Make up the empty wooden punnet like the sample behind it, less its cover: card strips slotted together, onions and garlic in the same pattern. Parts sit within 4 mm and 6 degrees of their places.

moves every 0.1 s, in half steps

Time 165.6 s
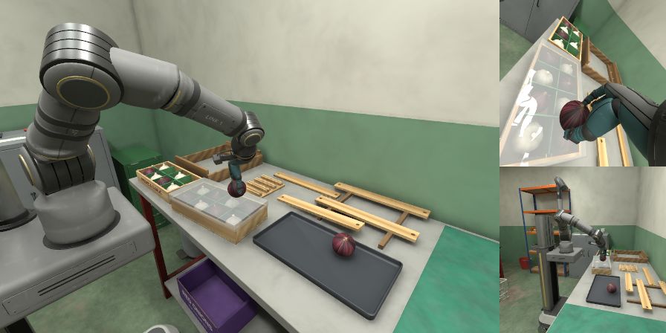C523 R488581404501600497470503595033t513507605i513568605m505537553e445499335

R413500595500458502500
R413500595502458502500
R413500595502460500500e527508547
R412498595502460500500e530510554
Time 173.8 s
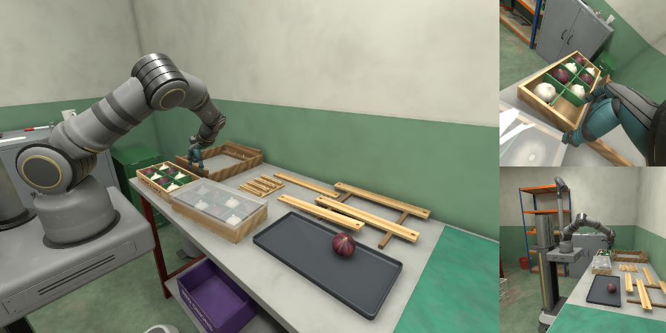C523 R447586454491599486435504576042t512502605i513577606m505537562e456506373

R568502442495544507500
R566500442495544505500
R566502442495544507500
R567502440495544507500
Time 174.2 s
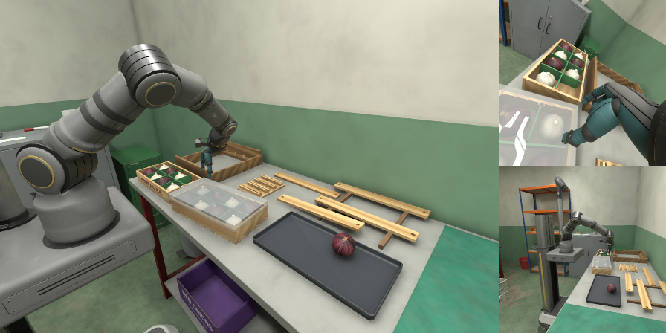C523 R459587443483598487459505591042t512502605i513577606m505537562e455503363

R569502440497544508500
R569502440497544508500
R566502442497544508500
R566502442499544508500
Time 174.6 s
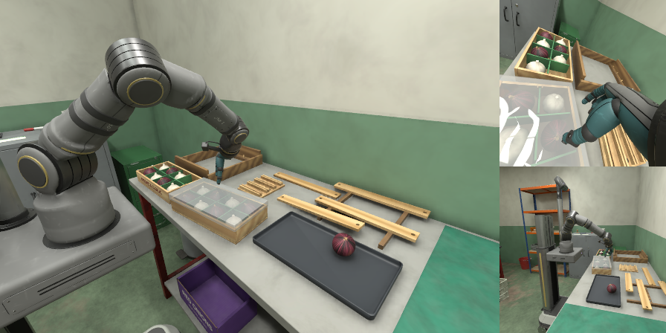C523 R471587433475596491485506599042t512502605i513577606m505537562e453501355

R565502440499544508500e493502456
R567502440499544508500
R567502440499544508500
R567502440501544508500
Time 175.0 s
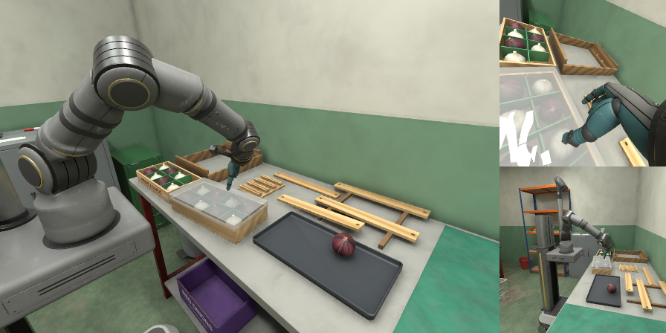C523 R481587423469595497509506599042t512502605i513577606m505537562e452501347

R565502440501544508500
R565502440501544508500
R565502440503544507500
R565502440503544507500
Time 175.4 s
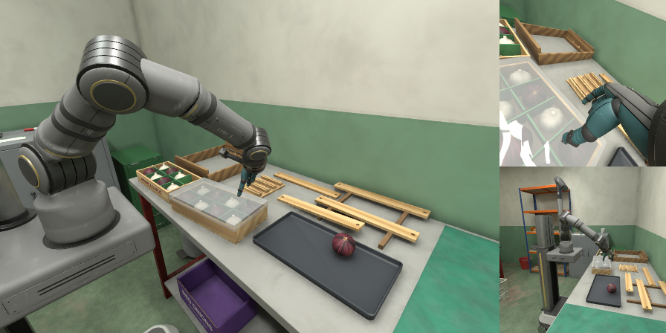C523 R493588413465593507536507593042t512502605i513577606m505537562e451502342

R565502440503544507500
R564502442503544507500
R565502440503544507500
R565502440505544507500
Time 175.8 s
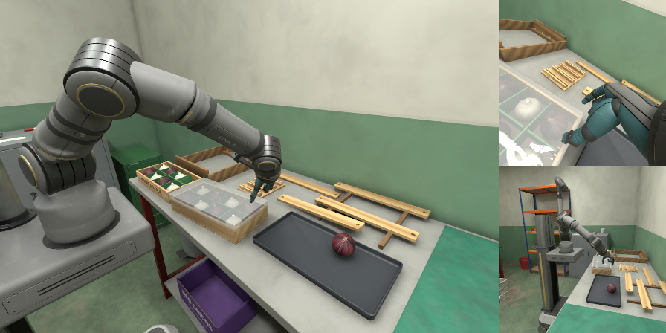C523 R506588401464591520562507578042t512502605i513577606m505537562e450503338

R565502440505544507500
R564502442505544505500
R563502439505544505500
R563502439505544505500
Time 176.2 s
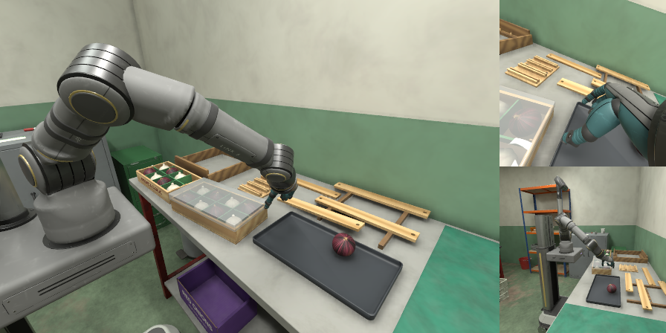C523 R517588390468589533581508558042t512502605i513577606m505537562e450505335

R563502439508544503500
R562502441508544503500
R562502441508546503500
R562502441508546503500
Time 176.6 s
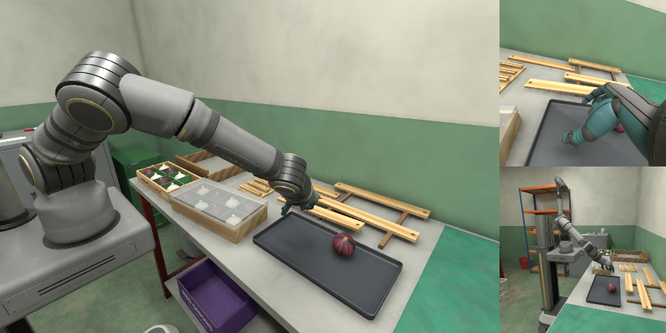C523 R528589381475587543592508537042t512502605i513577606m505537562e451508333

R560502441508544501500
R560502441506544501500
R560504441506544501500
R560506443508544501500
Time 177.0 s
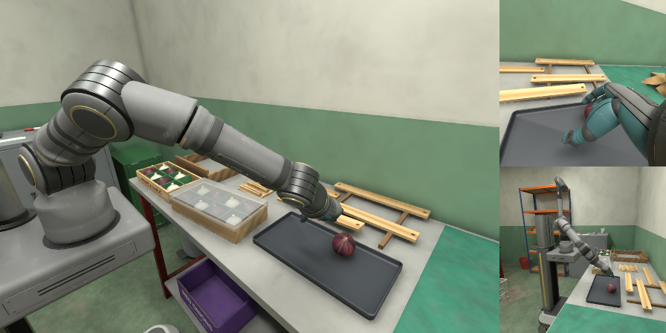C523 R540589369489584553599509507042t512502605i513577606m505537562e452510333

R557508447508542499500
R552512452506540499500
R543518458504534499500
R536522467504526499500
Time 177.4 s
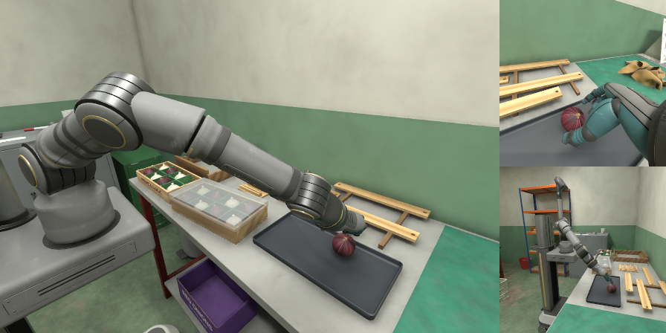C523 R550591361501581558599509486042t512502605i513577606m505537562e455514334

R524524480502516498500
R511524492
R502516498500504500500
R500508500
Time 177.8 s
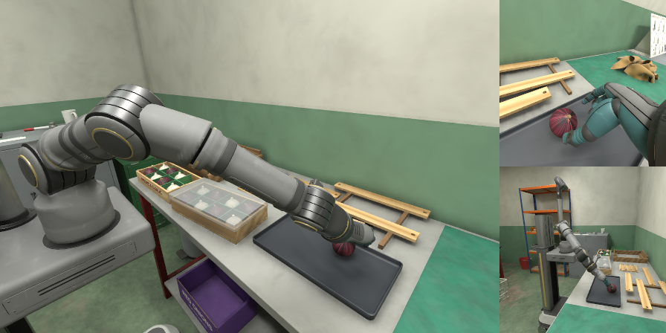C523 R554596357507581559597509476042t512502605i513577606m505537562e456518333

hold
hold
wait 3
R499500504
hold
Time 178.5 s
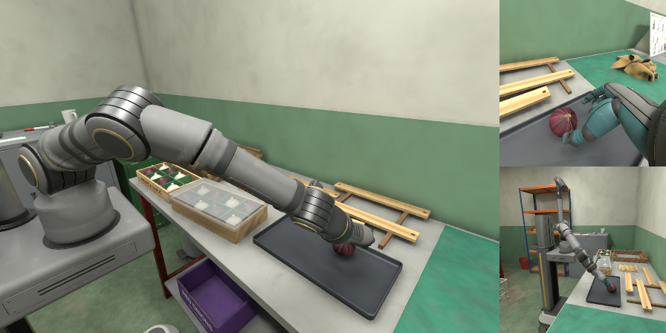C523 R554596358507581559597509476042t512502605i513577606m505537562e456518333

hold
hold
R500510510
R501522520
R501534529500498498500
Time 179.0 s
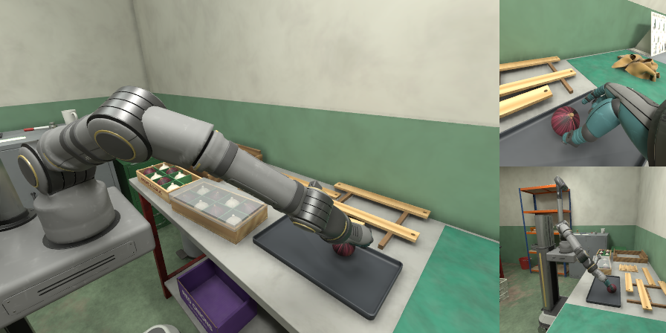C523 R554598359507581559597509476042t512502605i513577606m505537562e457519334

R501536529
R502530523
R501520516500500500500
R500510510
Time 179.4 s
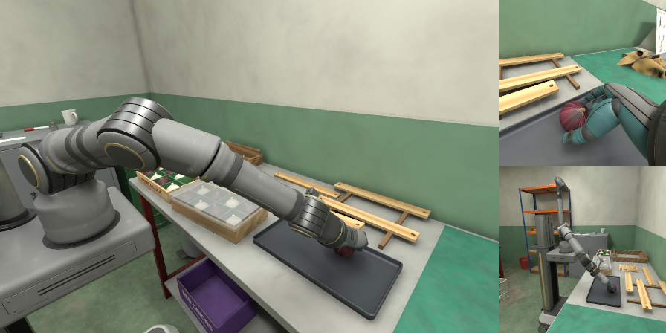C523 R554603363507580559597508477042t512502605i513577606m505537562e459522334

hold
hold
Rt500502500i500499500
Rt500505500i500497500
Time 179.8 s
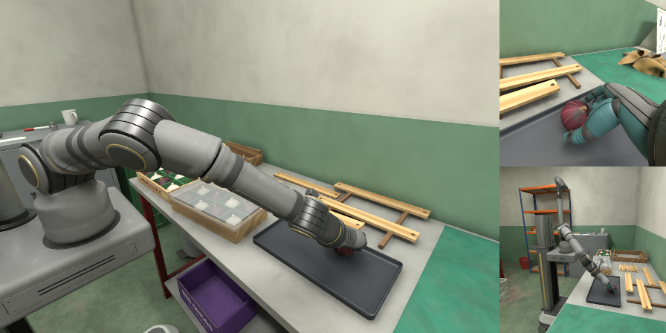C523 R554604364508580559597508476042t512502605i513577606m505537562e459523335

hold
Rt500504500i500497500
Rt500503500i500497500
Rt500503500
Rt500498500i500502500
Rt500503500i500497500
Rt501509500i501491500m500500498
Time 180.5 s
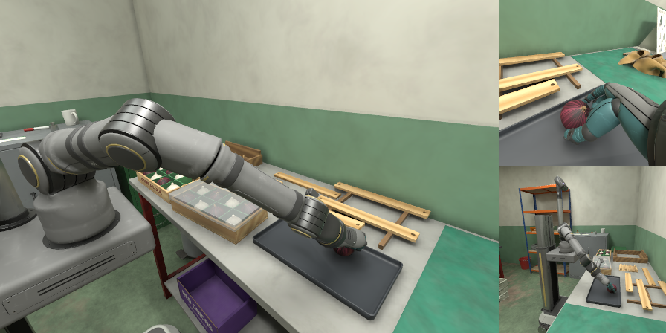C523 R554604364508580559597508476035t512507605i513573606m505537562e459523335

Rt501514499i501487499m500500497
R500498500
R500484500t501514498i501487499m500500497
R500470500i501486499
